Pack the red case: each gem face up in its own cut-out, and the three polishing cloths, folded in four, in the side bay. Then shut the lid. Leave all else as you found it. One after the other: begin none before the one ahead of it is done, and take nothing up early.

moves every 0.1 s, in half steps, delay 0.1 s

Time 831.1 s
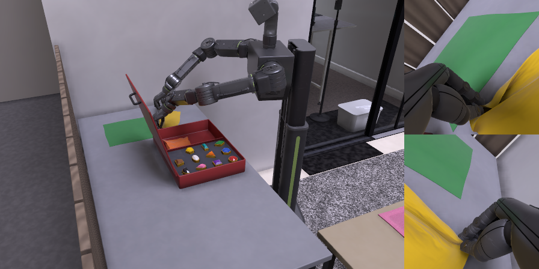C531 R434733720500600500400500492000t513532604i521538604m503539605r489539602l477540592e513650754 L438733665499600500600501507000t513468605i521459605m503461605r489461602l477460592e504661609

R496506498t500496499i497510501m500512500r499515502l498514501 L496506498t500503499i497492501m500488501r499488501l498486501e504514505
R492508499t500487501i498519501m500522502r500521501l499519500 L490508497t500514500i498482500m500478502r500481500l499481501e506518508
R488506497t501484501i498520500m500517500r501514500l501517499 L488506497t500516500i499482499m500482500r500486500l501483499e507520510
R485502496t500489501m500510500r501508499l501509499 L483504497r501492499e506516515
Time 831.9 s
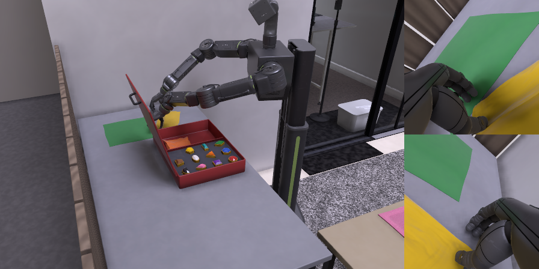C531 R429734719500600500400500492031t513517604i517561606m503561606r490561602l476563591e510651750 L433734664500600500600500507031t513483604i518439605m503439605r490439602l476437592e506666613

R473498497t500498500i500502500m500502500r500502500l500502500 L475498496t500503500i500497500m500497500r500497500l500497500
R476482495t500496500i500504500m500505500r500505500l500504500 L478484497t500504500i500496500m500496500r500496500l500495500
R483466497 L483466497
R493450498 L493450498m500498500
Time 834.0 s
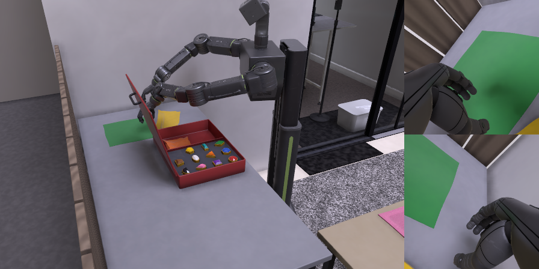C531 R419721719500600500400500492039t512514604i517565606m503566606r490566602l476567591e503643753 L423721664500600500600500507039t513486604i518435605m503435605r489435602l476432592e495660607

hold
hold
hold
hold
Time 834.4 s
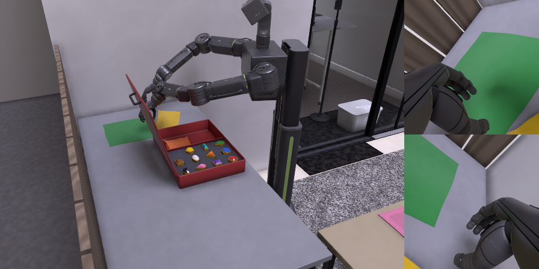C531 R420720719499600500400500492039t512514604i517565606m503566606r490566602l476567591e503643753 L424720664499600500600501507039t513486604i518435605m503435605r489435602l476432592e495660608

hold
hold
hold
hold
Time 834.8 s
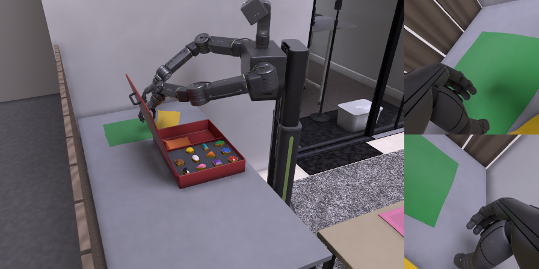C531 R420720719499600500400499492039t512514604i517565606m503566606r490566602l476567591e503643753 L424720664499600500600501507039t513486604i518435605m503435605r489435602l476432592e495660607

hold
hold
R507494492500486500500t500498500i500502500m500501500r500501500l500502500 L525496504500514500500t500503500i500497500m500497500r500497500l500498500
R511490487500470500500t500494500i500506500m500505500r500505500l501504501 L548490507500528500500t500506500i500494500m500494500r500494500l501497500
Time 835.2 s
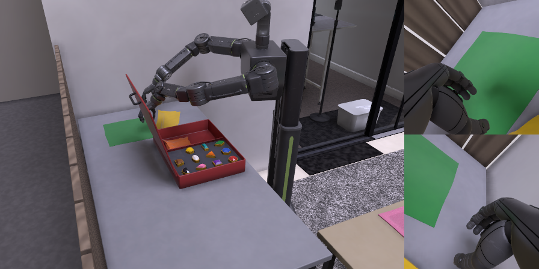C531 R420720719499600500400499491040t512513604i517566606m503566606r490566602l476568591e503643753 L425720664499600500600501506040t513487604i518434605m503434605r489434602l476432592e495660607

R513486483500458500500 L566486511502542499500
R516484481500454500500l501502500 L574484513502546499500l501498500
R516484481500452500500l500502500 L575484514502548499500l500497500
R516484478500452500500 L572486517500550500500e501488447
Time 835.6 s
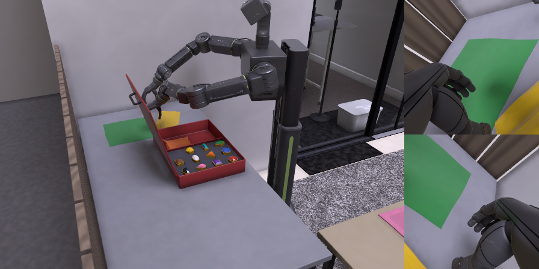C531 R422717716500600500405500469050t512508604i517571606m503571606r490571602l477572592e505642755 L435717666499600500599501484050t512492604i518429605m503429605r489429602l477428592e495659597

R516488478500452500500 L567488517500550500500e499484458
R516488478500452500500 L563490518499550498500
R518492477500452500500l500501499 L560492518500550497500
R518492477498452501500 L557492517500550497500
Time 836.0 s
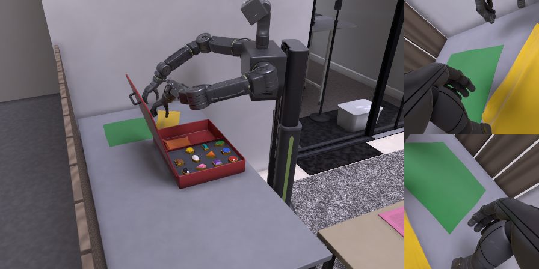C531 R424716714500600501414500449050t512508604i517571606m503571606r490571602l477573592e505643756 L443716669499600500593501463051t513492604i518429605m503429605r489429602l477426592e495657592

R518494477500452500500l500500499 L553494515502550499500
R518496477500452500500 L549496516502550499500
R518498474500452500500 L545498517500550500500
R518500474500452500500l500500501 L540500518500550500500
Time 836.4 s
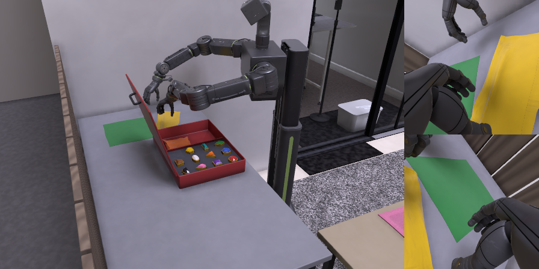C531 R427715710500600501432500427051t512508604i517571606m503571606r490571602l477573591e506648756 L452715672500600500578500437051t513492604i518429605m503429605r489429602l477426592e495656587

R520500473500452500500e489512486 L539500519500552500500
R518500474498454501500 L537500520502550499500e497486500
R520502473498454501500 L534500522502550499500
R520502473500454500500 L531500525502550499500
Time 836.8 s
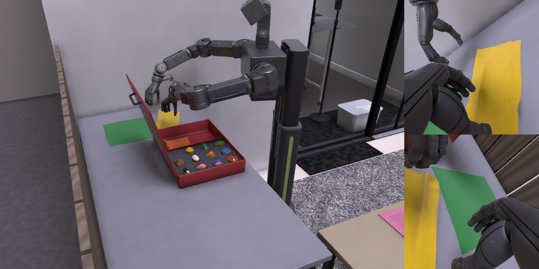C531 R429715706500600500449500414051t512508604i517571606m503571606r490571602l477573592e505649754 L457715674500600500561500421051t513492604i518429605m503429605r489429602l477426592e495655586

R521502472500454500500 L527502527500550500500
R521502472500456500500 L524504529500550500500
R522504469499456498500 L521504529501550502500
R522504469499456498500 L518506531503552500500
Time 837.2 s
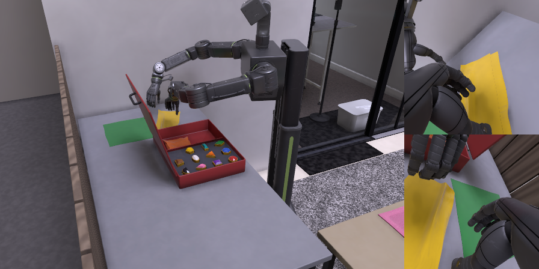C531 R432715702499600500474500403051t512508604i517571606m503571606r490571602l477573592e502652751 L461715679500600500535500406051t513492604i518429605m503429605r489429602l477426592e494654590

R521506467499456498500 L515506531502552499500
R520506470500458500500 L511506529502550499500
R515506477500470500500 L508506521500536500500
R509502486500482500500 L505502514501522502500
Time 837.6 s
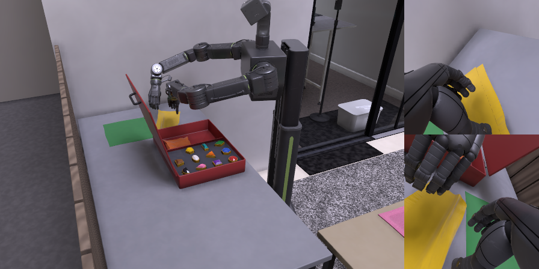C531 R435716697500600499496499400051t512508604i517571606m503571606r490571602l477573592e500654747 L463716684500600500510500401051t513492604i518429605m503429605r489429602l477426592e494658595

R507502492 L504502505
hold
hold
hold
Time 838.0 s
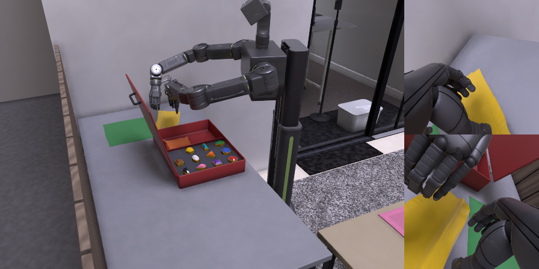C531 R436716697500600499499499400051t512508604i517571606m503571606r490571602l477573592e500654746 L463716685500600501506501400051t513492604i518429605m503429605r489429602l477426592e495659596

R503516498 L492516516500504500500
R504530495500502500500 L481530531500508500500
R505544494 L474542542500512500500
R505548494e499518488 L472548543500512500500
R505548494501502502500e496516488 L479550535501510502500
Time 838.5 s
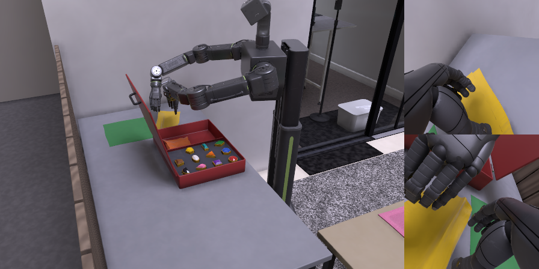C531 R436720696500600499498499400051t512508604i517571606m503571606r490571602l477573592e500657745 L460720689500600501502501400051t513492604i518429605m503429605r489429602l477426592e496663605

R505548494 L486550525501508502500
R504548495501502502500 L493548515
R502546496 L498548507
R502546499 L500548503
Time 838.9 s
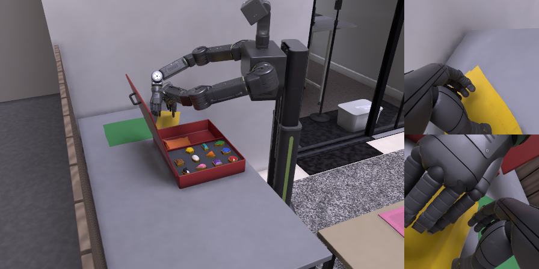C531 R436727695500600500498500400051t512508604i517571606m503571606r490571602l477573592e499660743 L457727693500600501497501400051t513492604i518429605m503429605r489429602l477426592e498668613

R502544499 L500546500
R503532498 L502534499
R503520498500500500500
hold
